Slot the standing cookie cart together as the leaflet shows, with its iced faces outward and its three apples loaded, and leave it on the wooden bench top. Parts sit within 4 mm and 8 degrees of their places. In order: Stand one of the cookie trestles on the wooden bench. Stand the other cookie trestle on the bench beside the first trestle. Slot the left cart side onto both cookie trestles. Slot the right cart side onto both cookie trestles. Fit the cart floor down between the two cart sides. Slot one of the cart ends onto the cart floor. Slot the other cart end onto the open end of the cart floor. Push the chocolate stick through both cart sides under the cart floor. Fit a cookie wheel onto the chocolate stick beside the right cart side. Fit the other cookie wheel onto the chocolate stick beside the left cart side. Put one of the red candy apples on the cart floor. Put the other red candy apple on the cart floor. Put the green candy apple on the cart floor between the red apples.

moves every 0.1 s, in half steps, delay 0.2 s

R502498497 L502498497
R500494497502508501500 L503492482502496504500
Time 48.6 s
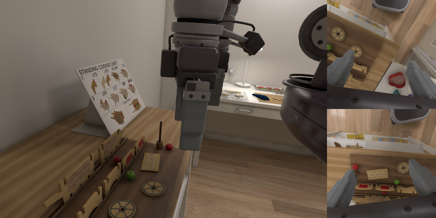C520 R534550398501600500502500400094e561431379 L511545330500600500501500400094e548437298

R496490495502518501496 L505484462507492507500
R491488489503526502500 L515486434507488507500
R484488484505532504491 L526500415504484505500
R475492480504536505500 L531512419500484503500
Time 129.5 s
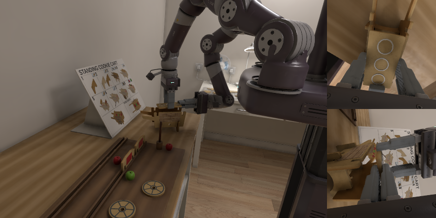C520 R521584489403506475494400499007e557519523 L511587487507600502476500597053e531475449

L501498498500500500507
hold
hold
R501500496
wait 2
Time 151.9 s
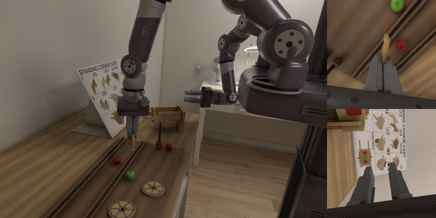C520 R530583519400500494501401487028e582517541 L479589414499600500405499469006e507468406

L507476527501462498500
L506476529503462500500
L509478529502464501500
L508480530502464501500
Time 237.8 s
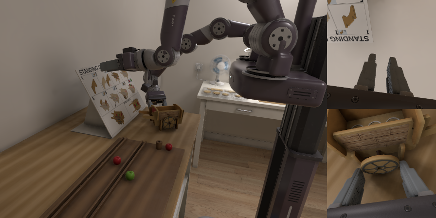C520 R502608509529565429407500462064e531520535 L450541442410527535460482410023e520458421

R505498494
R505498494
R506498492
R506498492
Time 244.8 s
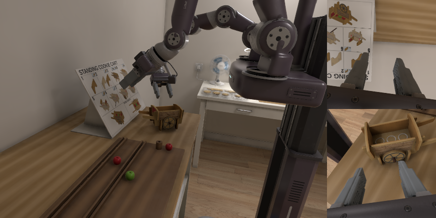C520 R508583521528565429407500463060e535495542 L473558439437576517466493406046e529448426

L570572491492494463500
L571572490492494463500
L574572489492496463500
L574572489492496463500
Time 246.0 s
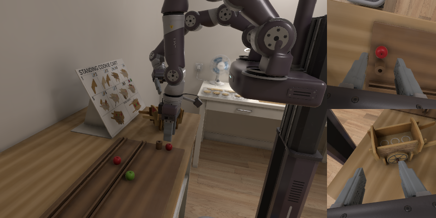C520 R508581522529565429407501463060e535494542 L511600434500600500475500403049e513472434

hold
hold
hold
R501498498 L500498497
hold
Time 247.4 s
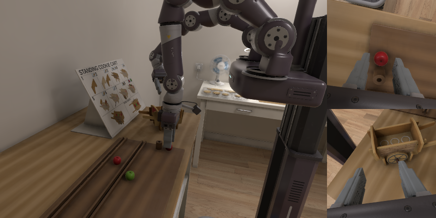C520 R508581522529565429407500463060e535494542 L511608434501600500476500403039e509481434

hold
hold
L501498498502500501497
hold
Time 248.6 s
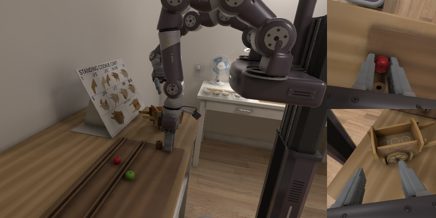C520 R508581522529565429407500463060e535494542 L511611434501600500476500403026e508483434

hold
hold
L501498498
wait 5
L500476507500496500500
L497450518502492501500
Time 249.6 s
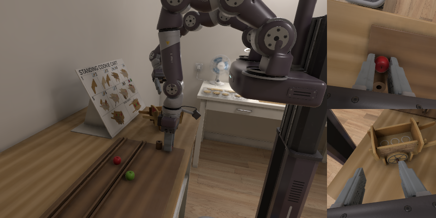C520 R508581522529565429407500463060e535494542 L511611434501600500476500403026e508483434

L493432534502488501500
L488428551502486504500
L482430566502484504500
L477436572504482505500
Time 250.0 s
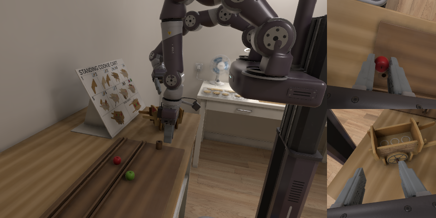C520 R508581522529565429407501463060e535494542 L509598441499600501484500401026e515470439

L477446577505482504500
L478454585505482504500
L479462591504480501500
L481472595504478501500
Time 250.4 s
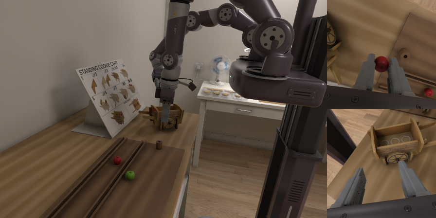C520 R508581522529565429407501463060e535494542 L505587455496600502496502400026e523461447

L486482596504476498500
L488492592502472497500
L493504581501470496500
L498512568499470494500
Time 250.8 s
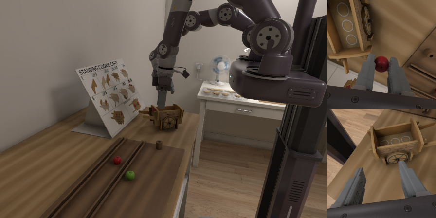C520 R508581522529565429407500463060e535494542 L501582475495600503513504401026e527461457

L505514545497474493500
L506512526499480494500
L505506511500488497500
hold
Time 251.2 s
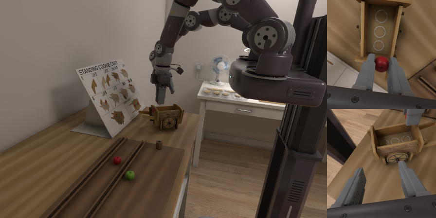C520 R508581522529565429407500463060e535494542 L500584488499600500533500406026e528467464

hold
hold
hold
L502498497
L504498495
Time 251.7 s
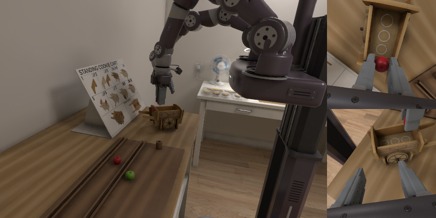C520 R508581522529565429407500463060e535494542 L501585489500600500537500407026e528467464

hold
hold
hold
L501512498
L502524501
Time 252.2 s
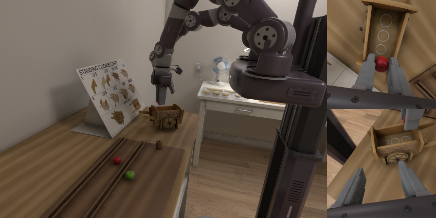C520 R508581522529565429407500463060e535494542 L501585489500600500536500407026e528467464

L502528501
L502528501
L503528500
L504528498
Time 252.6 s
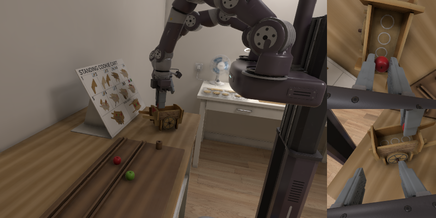C520 R508581522529565429407500463060e535494542 L501591490500600500536500407026e526472466

L501526498
L501522498
L501516498
L501512498
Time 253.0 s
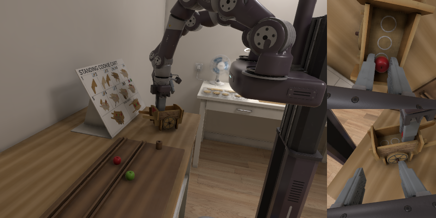C520 R508581522529565429407500463060e535494542 L501598490500600500536500407026e525477468

hold
hold
hold
L502502497500500500504
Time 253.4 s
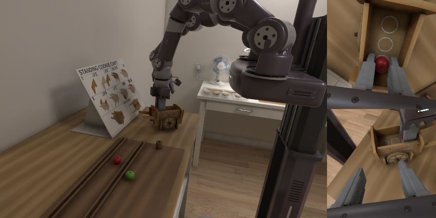C520 R509581522529565429407500463060e535494542 L501598490500600500536500407026e524478468

hold
hold
hold
hold
hold
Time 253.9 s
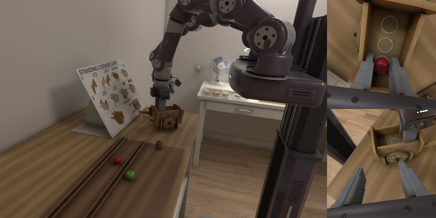C520 R508581522529565429407500463060e535494542 L501599490500600500536500407030e524478468

L502472497
L501448496
L498438489500504500500
L493440475500510500503
L482444450500516500500
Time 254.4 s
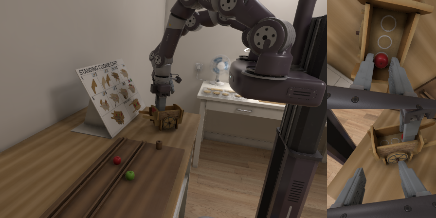C520 R508581522529565429407500463060e535494542 L501592489500600500536500407030e526471465

L471450427500522500504
L467460412500522500500
L467470405500520500504
L468482401498516499500
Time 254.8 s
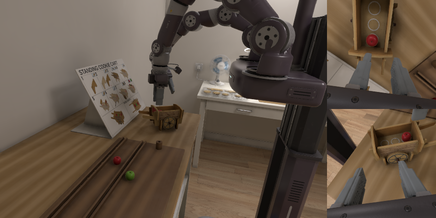C520 R508581522529565429407500463060e535494542 L495580475500600501522501402037e525461454

L468490401497514498504
L470498402498514499500
L468506401498512499503
L468514403498512499500
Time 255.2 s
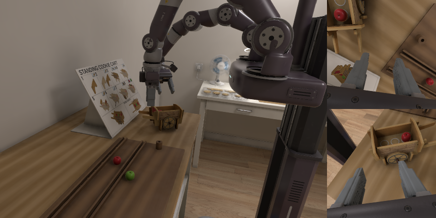C520 R508581522529565429407500463060e535494542 L488577455501600501510501401045e520459441

L467522402498512499500
L467528405497514500500
L468534408497514500500
L465540411499516502500
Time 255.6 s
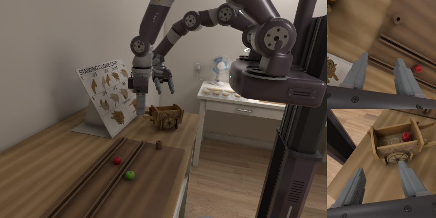C520 R508581522529565429407500463060e535494542 L480582434502600501501501400048e514463428

L466546414500518503500
L466554417499520504500
L470558425498522503500
L474554440498520503500
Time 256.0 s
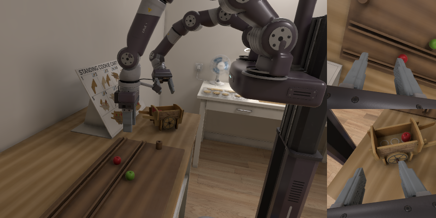C520 R508581522529565429407500463060e535494542 L474590418502600501489502401048e507473416

L482544457498516503500
L492524477499510502500
L499508492
hold
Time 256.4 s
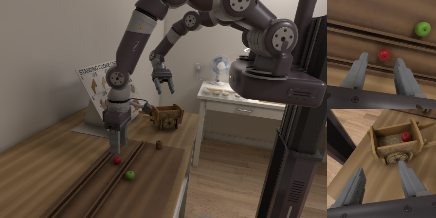C520 R508581522529565429407501463060e535494542 L469600407501600501476501403048e504482410

hold
hold
hold
L500498503
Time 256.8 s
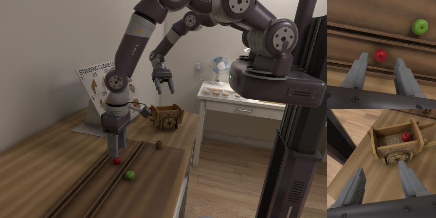C520 R508581522529565429407501463060e535494542 L469601406501600500476501403048e504483410

hold
hold
hold
L502514501499500502497
L499530502
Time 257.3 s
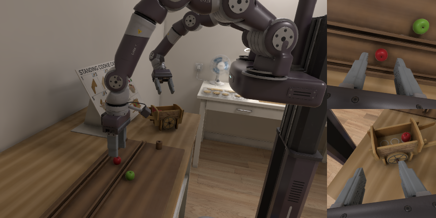C520 R508581522529565429407501463060e535494542 L469601407501600500476501403048e504483410

L499532502500502500497
L500526500
L503524500500500503497
L503522500
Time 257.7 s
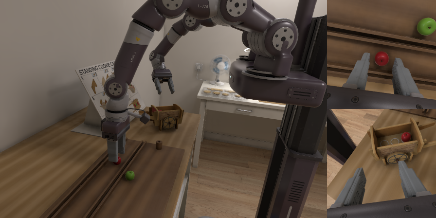C520 R508581522529565429407501463060e535494542 L468608407500600500475500403039e502489410

L503512500500500500497
hold
hold
L502498501499500502497
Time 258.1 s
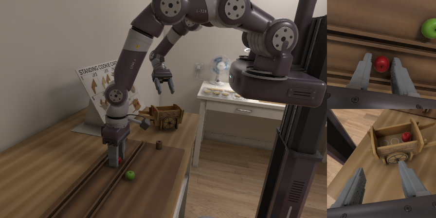C520 R508581522529565429407501463060e535494542 L468611407500600500475500403036e502491410

hold
L503498500500500500497
hold
L503498500500500500497
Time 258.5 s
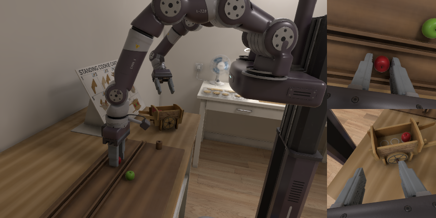C520 R508581522529565429407501463060e535494542 L468611407500600500475500403030e502491410

hold
L502498501500500500497
hold
hold
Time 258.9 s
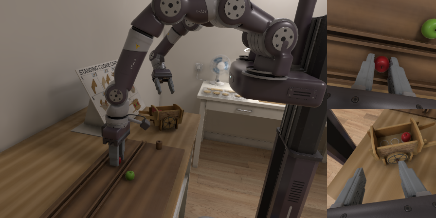C520 R508581522529565429407501463060e535494542 L468611407500600500475500403026e502491410

hold
L513474512501494498500
L526452529501486496500
L543440550499480494500
L555440567499476492500
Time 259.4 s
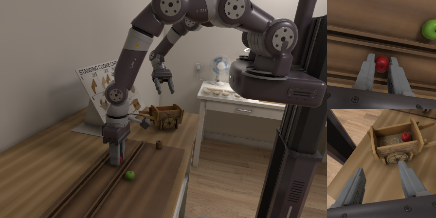C520 R508581522529565429407501463060e535494542 L470606410501600500480500402026e503486412

L560442578499478492500
L562448582499480492500
L564456583499482492500
L563460584497484493500
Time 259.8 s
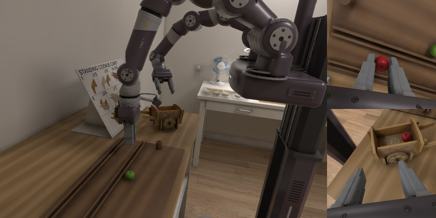C520 R508581522529565429407501463060e535494542 L481595423505600499494500400026e508473423

L560466585496486495500
L557470588497488498500
L556476594497488498500
L553480595497490500500
